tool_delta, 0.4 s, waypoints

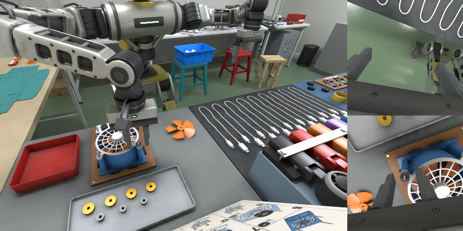R -97 338 325, -1 100 0, -97 -1 -24, 36. L 318 251 763, 0 100 0, -88 0 -47, 110. Base. Camera 1223, 0 60 80, 100 0 0

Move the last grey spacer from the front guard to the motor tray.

R500500500500500500464 L500500500 B500500500
